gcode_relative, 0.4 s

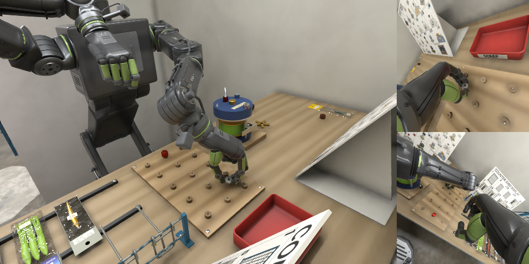R 385 -123 232, -1 0 -100, 100 8 0, 13, tips 18 27 106, 18 67 108, 6 43 74, -10 40 66, -22 39 60. L 628 -20 28, 0 1 -100, -66 -75 -1, 11, tips 15 -33 124, 24 -60 125, 7 -59 125, -10 -41 58, -21 -40 52. Base. Camera 919 -343 408, -67 55 -49, 66 75 -7

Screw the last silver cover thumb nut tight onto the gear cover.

T1 G91 G1 X0.0 Y0.0 Z0.0 A0.0 B0.0 C0.0 S13.6
T2 G91 G1 X0.5 Y-0.4 Z-2.2 A0.0 B0.0 C0.0 S0.0
T2 M100 (thumb) 0.2 -1.1 -0.1
T2 M100 (index) -0.3 1.3 0.4
T2 M100 (middle) -0.9 1.1 0.1
T2 M100 (ring) -0.5 -1.5 -1.2
T2 M100 (little) -0.3 -1.0 -0.7
